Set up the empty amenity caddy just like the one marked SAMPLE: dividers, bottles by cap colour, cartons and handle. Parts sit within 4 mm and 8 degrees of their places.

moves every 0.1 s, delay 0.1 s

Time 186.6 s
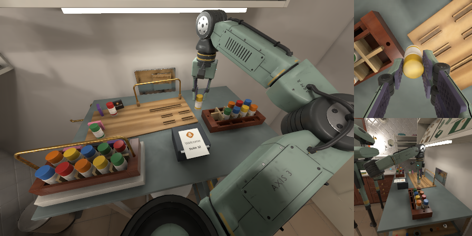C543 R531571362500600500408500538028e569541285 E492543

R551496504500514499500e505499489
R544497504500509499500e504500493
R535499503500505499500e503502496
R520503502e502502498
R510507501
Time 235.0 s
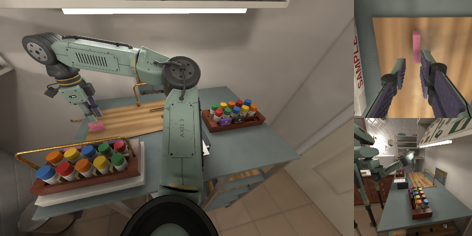C543 R412583340501600500471500596022e499538327 E492543

R495504501
R499501501
R500500500500499501500
R500500500
hold
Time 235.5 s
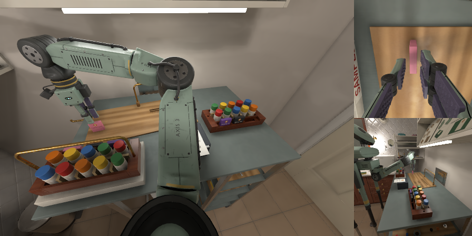C543 R410584340500600500470500595022e498538327 E492543

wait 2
R500502500
R501505500
R501510500
R501512500
R500510500
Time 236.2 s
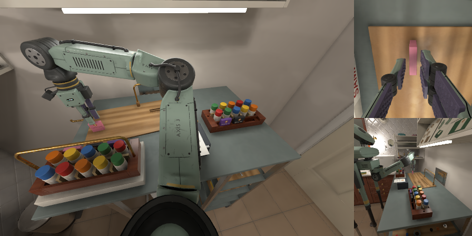C543 R410587340500600500470500595022e499540328 E492543

R500507500
hold
hold
R500500500500500500488
hold
